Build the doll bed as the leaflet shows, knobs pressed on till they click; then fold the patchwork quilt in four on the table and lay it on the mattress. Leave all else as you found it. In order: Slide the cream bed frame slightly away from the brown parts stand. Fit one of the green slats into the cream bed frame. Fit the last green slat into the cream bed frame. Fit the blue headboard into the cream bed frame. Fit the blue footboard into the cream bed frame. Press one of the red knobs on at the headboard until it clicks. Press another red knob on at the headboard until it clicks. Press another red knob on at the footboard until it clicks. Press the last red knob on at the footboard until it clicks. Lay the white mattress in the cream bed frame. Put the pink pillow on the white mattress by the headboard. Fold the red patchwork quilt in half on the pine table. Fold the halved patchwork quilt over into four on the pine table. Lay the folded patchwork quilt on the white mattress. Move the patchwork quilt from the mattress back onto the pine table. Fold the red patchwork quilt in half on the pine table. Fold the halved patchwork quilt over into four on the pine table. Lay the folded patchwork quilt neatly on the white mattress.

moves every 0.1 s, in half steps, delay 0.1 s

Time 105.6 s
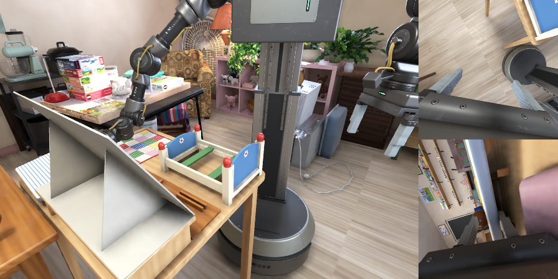C527 R374608428436523427515597517046e433536501 L591567374483599498486500599110e657470378

hold
R500500500498500501460
R500500500498500501460
R502500499500500500460
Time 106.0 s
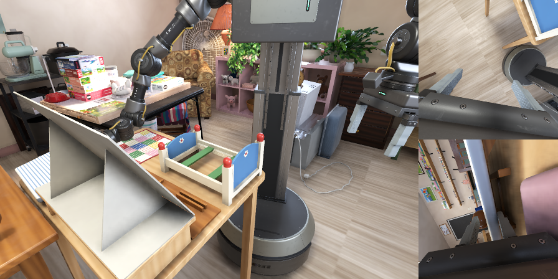C527 R373607428436521426514598516040e434537501 L591567374483599498486500599110e657470378

hold
hold
hold
R501490502
R502474503
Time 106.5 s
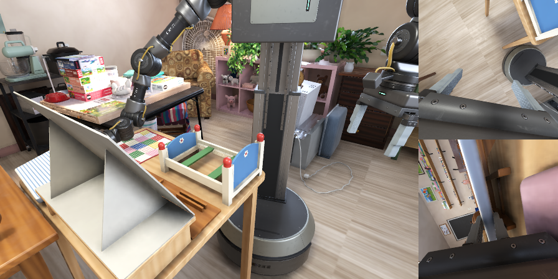C527 R374607427436521426514598516023e434537501 L591567374483599498486500599110e657470378

R516458519
R542450545e454442543
R563450568
R569452578
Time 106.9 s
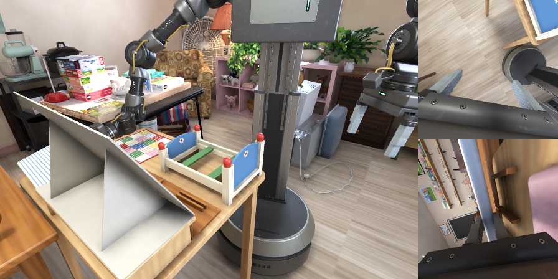C527 R378600431435522427514598517023e426528506 L591567373483599498486500599110e657470378

R573454580
R573456580498498501500e494478569
R570456575e503486572
R566460568e510492573
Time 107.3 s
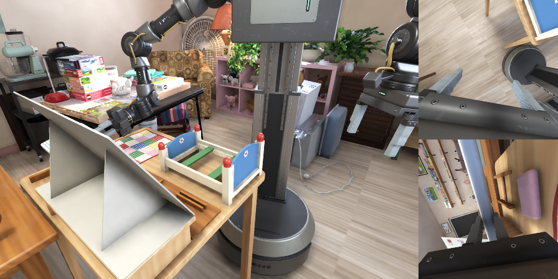C527 R392591448436523427515597517023e422521519 L591567373483599498486500599110e657470378

R564464562e519500579
R575466553498498501500e533510592
R582466545e544516595
R593470529e556530583
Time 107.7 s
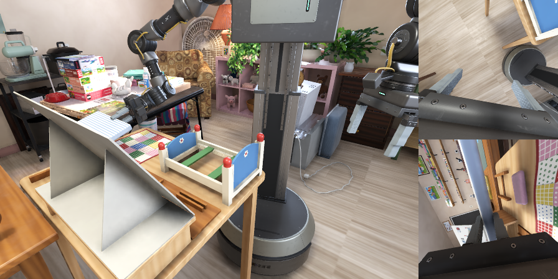C527 R404584459436523426515597517023e425520535 L591567374483599498486500599110e657470378

R605478513e568548569
R612486490e583568555
R612492474e598580545
R610496463e615584537
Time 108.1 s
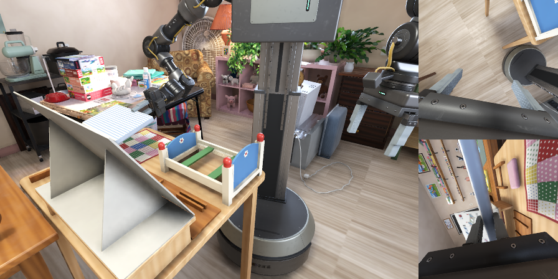C527 R426579464437523426515597517023e438528550 L591567374483599498486500599110e657470378

R611498460500498500500e628582532
R611500460e642578525
R611500460e652570518
R608498460e642558500
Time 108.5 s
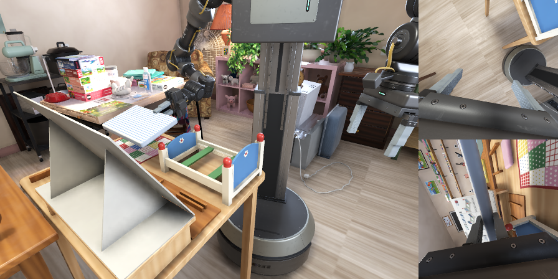C527 R449579456437523426515597518023e464545557 L591567374483599498486500599110e657470378

R608500460
R612500458
R612500458
R610500459500498500500
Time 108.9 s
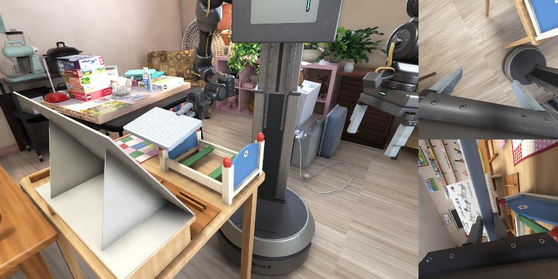C527 R471578448437522426514597517023e490556554 L591567374483599498486500599110e657470378

R608500460
R608498460e607508465
R608500460e613500466
R587500467e588496472
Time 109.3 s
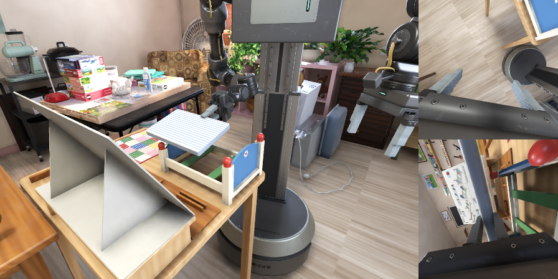C527 R494578440437522425514597517023e513560547 L591567374483599498486500599110e657470378

R559500477
R528498488
hold
R498500501
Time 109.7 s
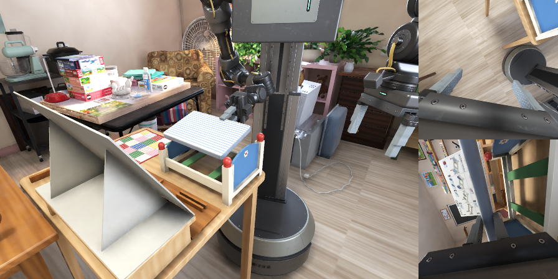C527 R508578435438522425514597517023e526560542 L591567373483599498486500599110e657470378

hold
hold
R504512500502498499500
R510528497504498495500
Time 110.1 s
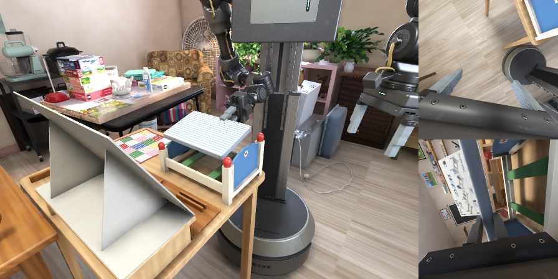C527 R508578435438523425514597517023e526560542 L591567374483599498486500599110e657470378

R510546497504498495500
R505558497503500498500
R502564499
R502564499
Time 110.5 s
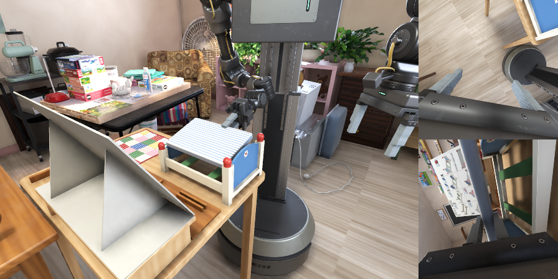C527 R509587434439526425516597520023e526560541 L591567374483599498486500599110e657470378

R500554500
R500542500
R498524501
R498508501
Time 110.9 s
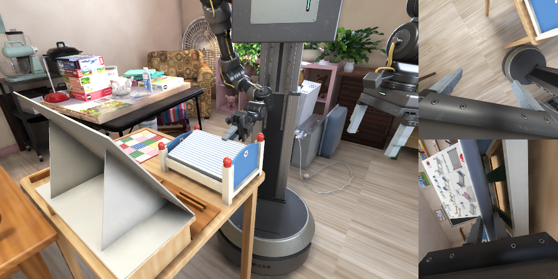C527 R509598434439526425516597520023e526561538 L591567373483599498486500599110e657470378

hold
hold
R500502500502500499519
hold
hold
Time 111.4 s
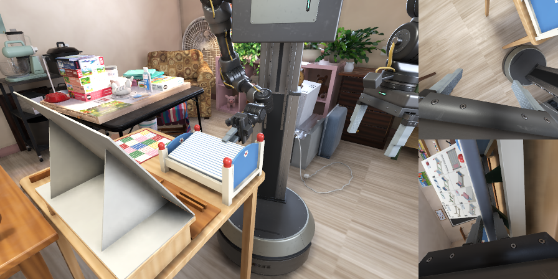C527 R509599434439525425516597519023e526561538 L591567374483599498486500599110e657470378

hold
hold
R500500500
R500500500502498496500
R499502498509492488500
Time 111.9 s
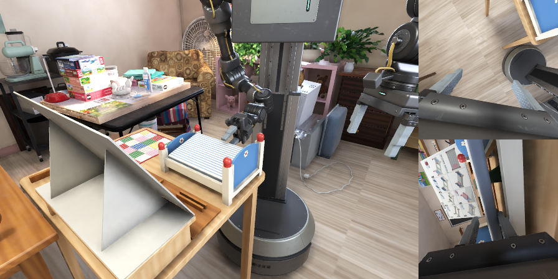C527 R509599434439526425516597520042e526561538 L591567374483599498486500599110e657470378

R499504498514484480500
R500506500516482476500
R503504501518482475500
R502504499517482474500
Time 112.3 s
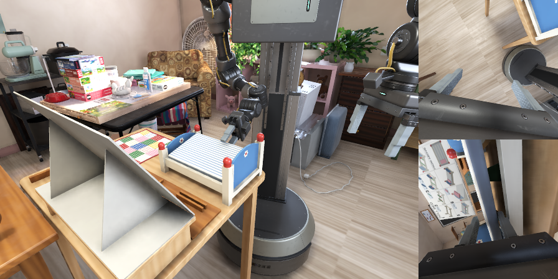C527 R509600434447537423523593528042e520561542 L591567373483599498486500599110e657470378

R502504499517482474500
R502504499514482473500
R502502499514484473500
R502502499513484471500
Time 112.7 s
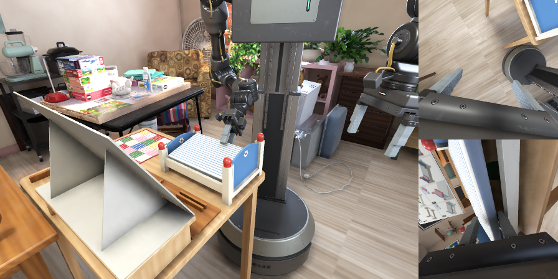C527 R510601434468556424536582545042e511561545 L591567373483599498486500599110e657470378

R503500501513486474500
R507492508508492486500
R511482515
R520470523
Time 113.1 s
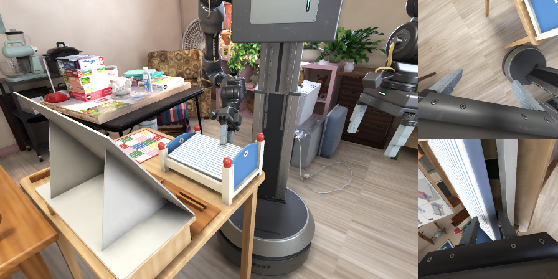C527 R510601434484566427544571555042e501561545 L591567373483599498486500599110e657470378

R521468525500500500500
R514480515
R504494507
hold
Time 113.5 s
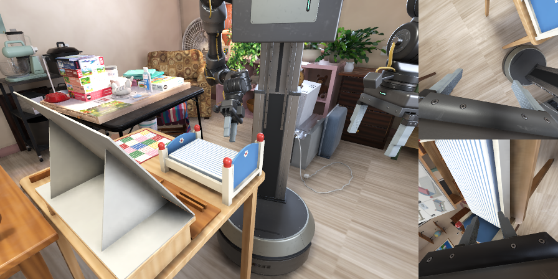C527 R514595438485566427544571555042e506560549 L591567374483599498486500599110e657470378

hold
R495480499499486505530e462502499
R486464496499470510500e421498500
R470464497498462513500e376490498
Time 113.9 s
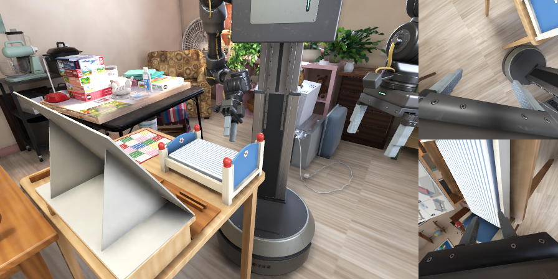C527 R514594438486566426542571556042e504560549 L591567373483599498486500599110e657470378

R456476496498462513500e337476491
R446484495496462514500e307458479
R442488497496462514500
R443488498499462514500
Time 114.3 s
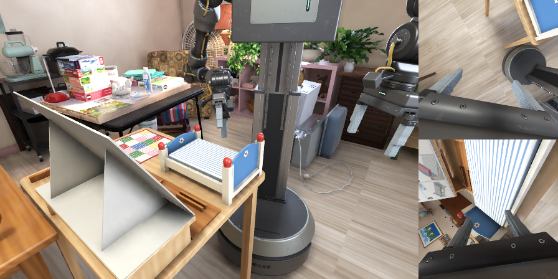C527 R506588437500564423519575563072e475555547 L591567374483599498486500599110e657470378

R444488500499460514500
R444490503498460513500
R440492508502464511500
R422490518510484506500
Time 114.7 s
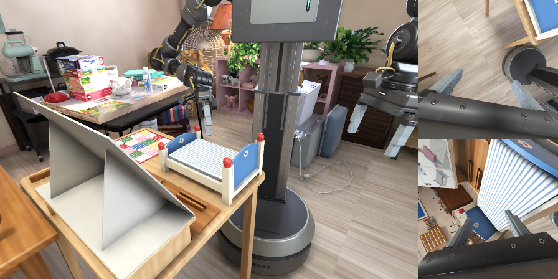C527 R495586437514564424493577563072e440537539 L591567373483599498486500599110e657470378

R404490526519502501500
R393490535524516497500
R389492540527522495500
R388498538529524494500
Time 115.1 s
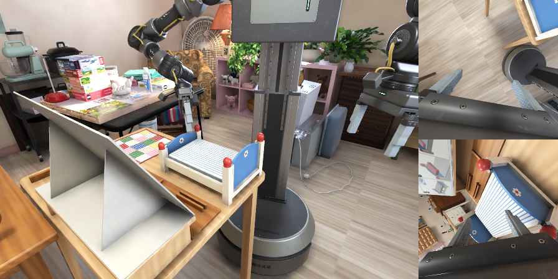C527 R476584442514572432490570571072e422515535 L591567374483599498486500599110e657470378

R383506529529526494500
R382516520529526494500
R384524512529524494500
R386532507527524495500
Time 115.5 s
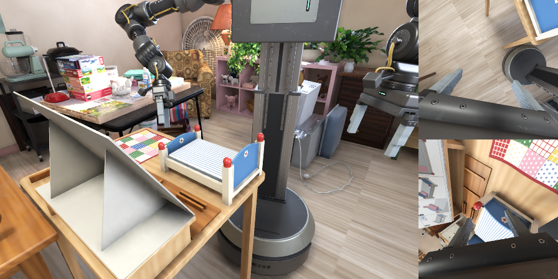C527 R453585448506584446506554584072e415497532 L591567374483599498486500599110e657470378

R389536500527524495500
R390540498527524495500
R389540496528524497500
R389538496528524497500
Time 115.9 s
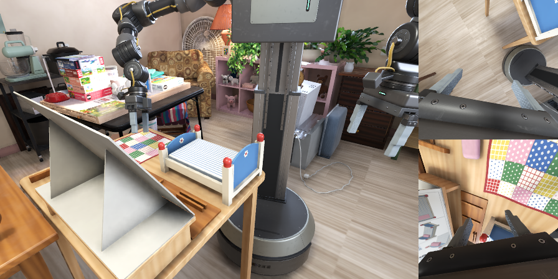C527 R429592448501593462523537590072e414498528 L591567374483599498486500599110e657470378

R390538498528526497500
R390538498528526497500
R391538496528524497500
R406534497526520496500
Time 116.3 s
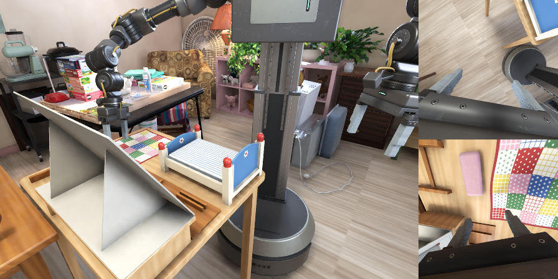C527 R406600447499598481540518590072e415507516 L591567374483599497486500599110e657470378

R419530496521518497500e511516396
R431528497518514499500
R450528497513510502500
R474528499508504502500
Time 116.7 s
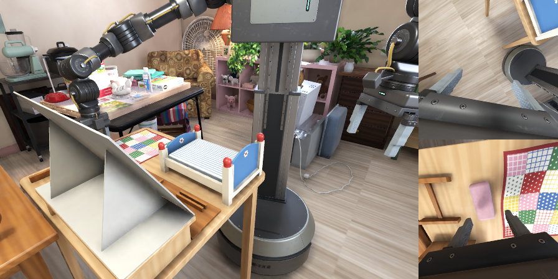C527 R389606446501600496552503585072e418511495 L591567373483599498486500599110e657470378

R489518502
hold
hold
hold
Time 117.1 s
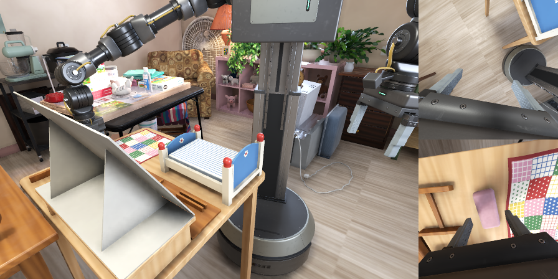C527 R385610447500600500554500584072e420513487 L591567373483599498486500599110e657470378

R499532498
R500558496
R502560496
R499540498
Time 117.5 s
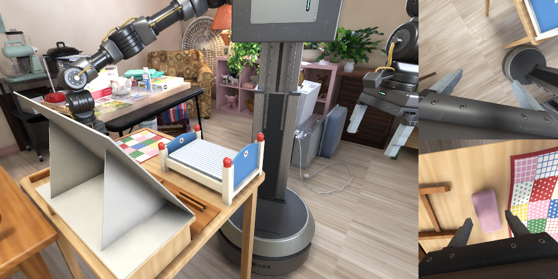C527 R385616446500600500554500584072e423516482 L591567374483599498486500599110e657470378

R498522501
hold
R500500500
hold
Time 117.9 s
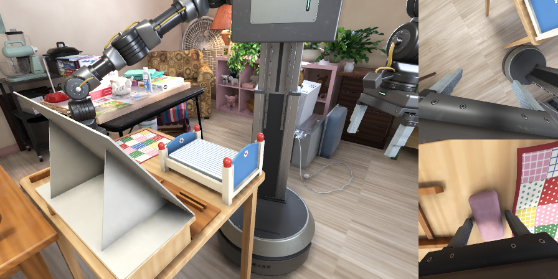C527 R385621446500600500554500584072e428519474 L591567373483599498486500599110e657470378

hold
R500500500500500500495
hold
hold
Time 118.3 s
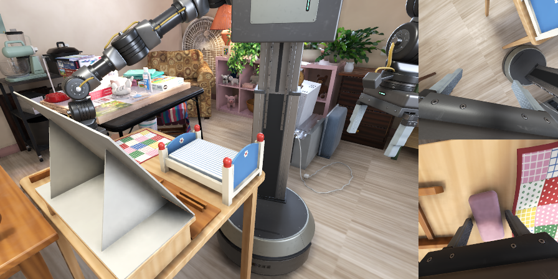C527 R385621446500600500554500584072e428519474 L591567374483599498486500599110e657470378

R500498500500500500495
hold
R500500500500500500495
hold
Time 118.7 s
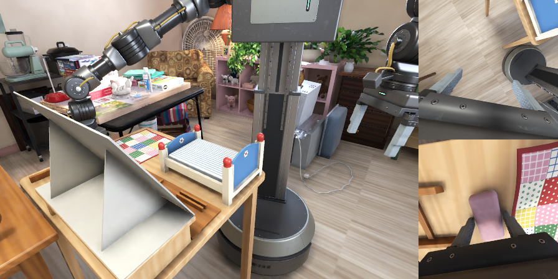C527 R385621446500600500554500584062e428519474 L591567374483599498486500599110e657470378

R500500500500500500495
hold
R500500500500500500495
hold
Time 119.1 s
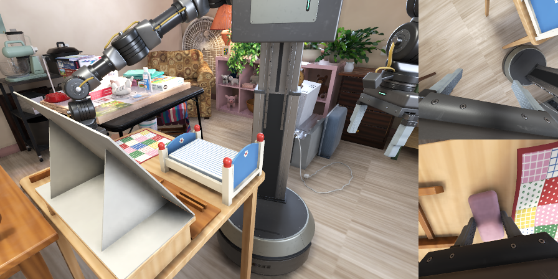C527 R385621446500600500554500584054e428519474 L591567374483599498486500599110e657470378

hold
R501496502
R503480501500500500504
R508462498
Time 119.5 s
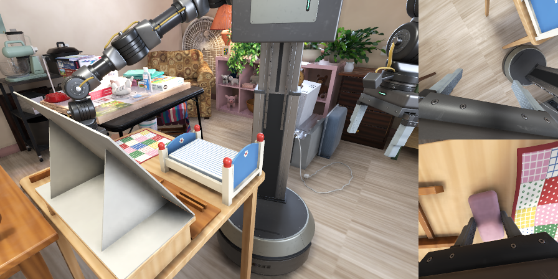C527 R385621446500600500554500584053e428519475 L591567373483599498486500599110e657470378

R537458480
R573464462
R595472449
R602474445
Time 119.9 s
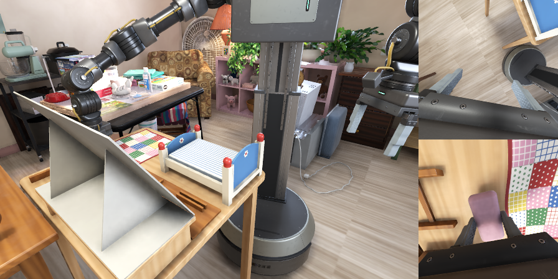C527 R395613441499600500554501584053e422517487 L591567374483599498486500599110e657470378

R604478444
R603480447
R602480445e512506465
R602478445e508492451
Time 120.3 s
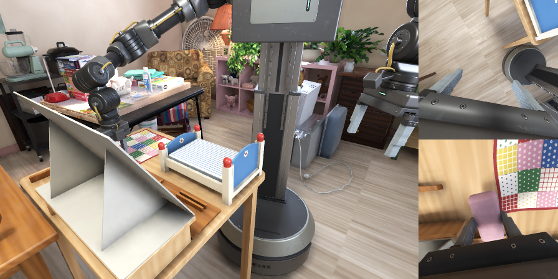C527 R413609432500600500554501584053e423519487 L591567373483599498486500599110e657470378

R604478444e508482442
R603478447e511478436
R603478447e517478430
R603478447e522474422
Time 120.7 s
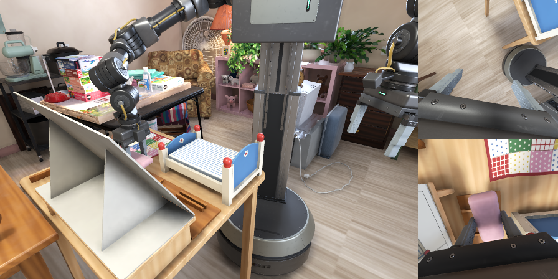C527 R434605421500600499554501584053e425516477 L591567373483599498486500599110e657470378

R601480448e528470417
R601480450e532466416
R606480456e538466418
R607482465502498499500e542468422
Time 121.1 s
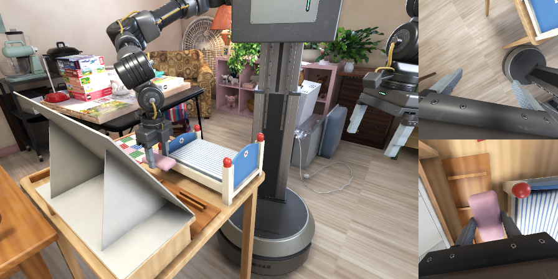C527 R458600409500600499554501584053e431510461 L591567373483599498486500599110e657470378

R586488480502486499500e536476439
R559492491500470500500e525480460
R543496498500462500500e519478468
R538496498500460500500e517482474
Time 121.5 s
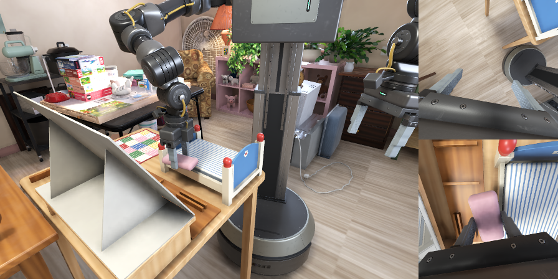C527 R473598405500600500545500589053e438505448 L591567373483599498486500599110e657470378

R539496500500460500500e517490478
R542498501500460500500
R542498501500460500500
R542498505500460500500
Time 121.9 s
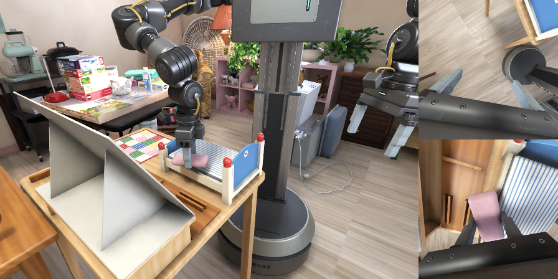C527 R481597405500600500518500598053e442503443 L591567373483599498486500599110e657470378

R541498506500460500500
R542498508500460500500
R542498508502460499500
R542498508502460499500
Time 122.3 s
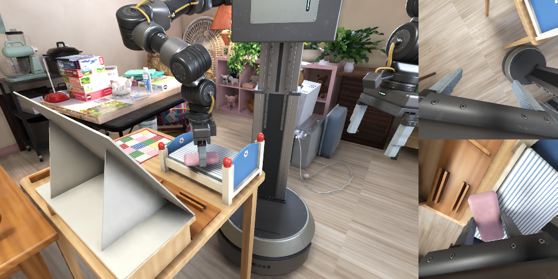C527 R490597407500600500489500599053e446503439 L591567374483599498486500599110e657470378

R542500508500460500500
R542500508500460500500
R543498510500460500500
R543498510500460500500
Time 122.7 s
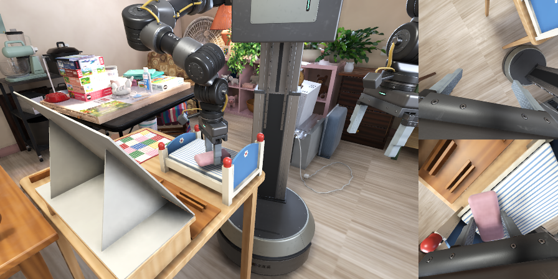C527 R500597408500600500458500591053e451503436 L591567373483599498486500599110e657470378

R542500508500462500500
R542500508500460500500e529494478
R542500508500460500500
R539502507500462500500
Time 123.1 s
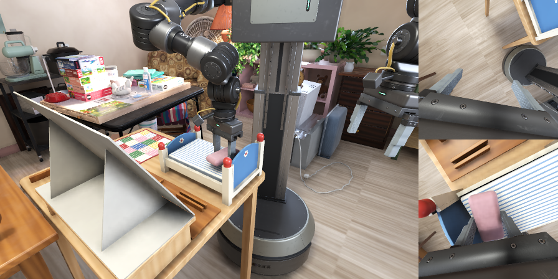C527 R508597410500600500434500575053e457503432 L591567373483599498486500599110e657470378

R528510504500474500500
R514518504500488500500
R504516502
R500506500499500498500
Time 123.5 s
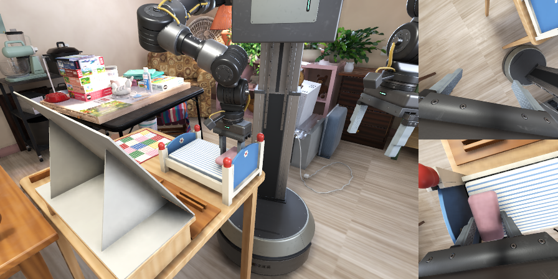C527 R513599411499600500423499564053e462503429 L591567373483599498486500599110e657470378

hold
hold
R502508503
R500516504500498500500
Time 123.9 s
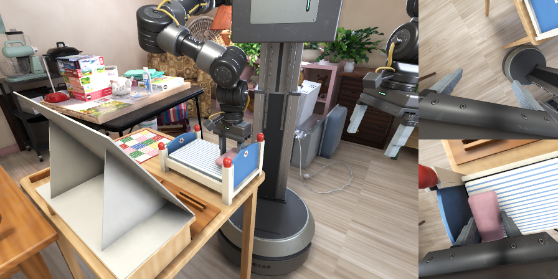C527 R513600411500600500423500564053e462504430 L591567373483599498486500599110e657470378

R500520504
R501516502
hold
R500502500
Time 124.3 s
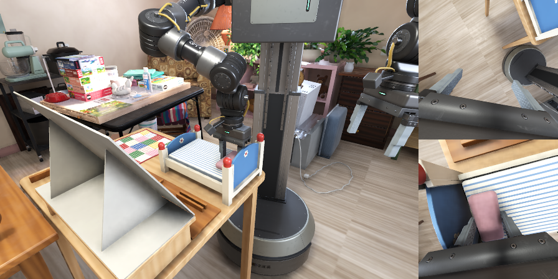C527 R514603412500600500423500563053e462506430 L591567373483599498486500599110e657470378

hold
hold
R498500501501500502510 L472502503500498500460
R498496501501500502509 L439504506500498500460
R500468500 L412506508500498500460
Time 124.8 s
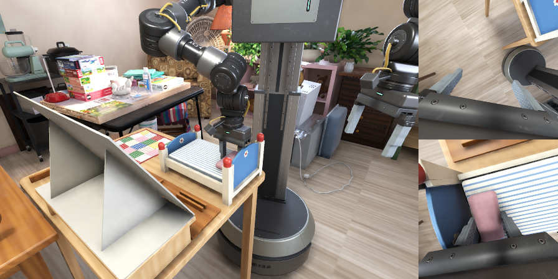C527 R514603412500600500423499563053e463507430 L588568374483598497485500599103e655470377

R495436496499502498500e487452489 L398506509500498500460
R480420482500508500500e481420483 L393506512500498500460
R457426467499516503500e480422489 L395506511500498500463e394504493
R440440449499526505500e472438500 L397506510e394504497
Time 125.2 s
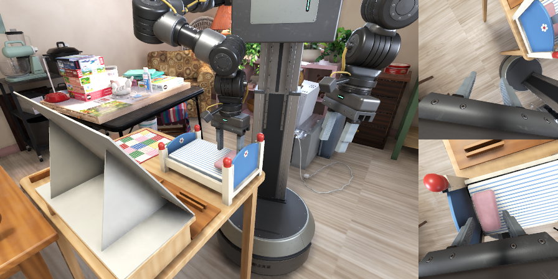C527 R511591410500600500425500566062e461498428 L567569375483599498484500599046e636473373

R425456440497534506500e472456507 L396506508498498501500
R418466435497538506500 L395506511
R418466432495540507500 L395506511500498500500
R420468435495540507500e491458501 L397506510500498500500
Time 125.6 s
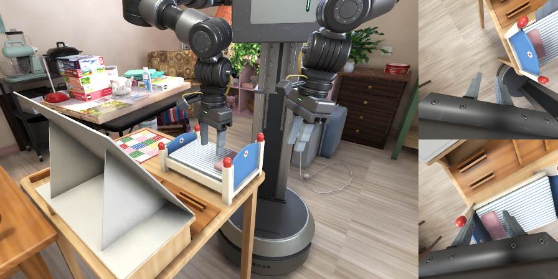C527 R498583399496600499440499580062e455487429 L548570377483599497483500598030e615474374

R421468437495540507500e498454497 L398506509
R419466434495542507500 L395506511498498501500
R424470438495538507500 L401506509
R441476451497528506500 L422504506
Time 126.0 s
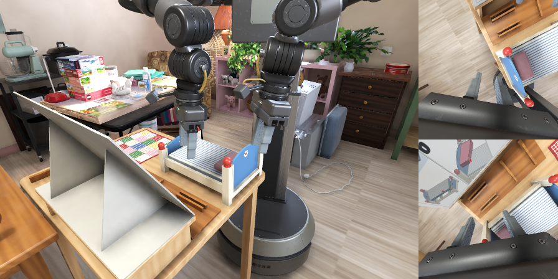C527 R480575383490599498469499595062e454480428 L524572379484599497481500598030e594477379

R461484469498518504500 L451502503
R483492487498510504500 L479500500
L496500500
hold
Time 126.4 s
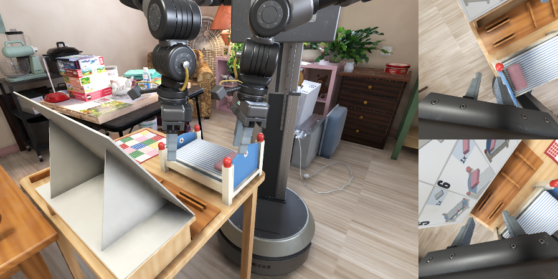C527 R472572378487599497481500598062e456478428 L515572379484599497481500598030e583479384

hold
R500500500 L500500500500498500500 B500500499
B500500494
B500500485
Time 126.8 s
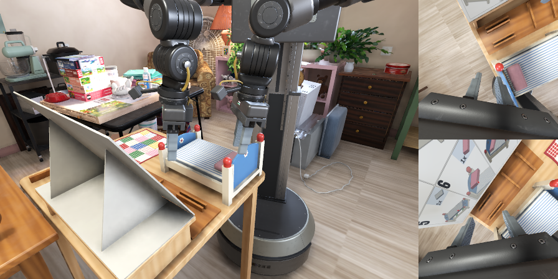C527 R472572378486599497481500598062e456478427 L515572379483599496480500598030e583479384

B501500474
R497500502 L497498502 B501500463
B501500454
L497500502500502500500 B501500444
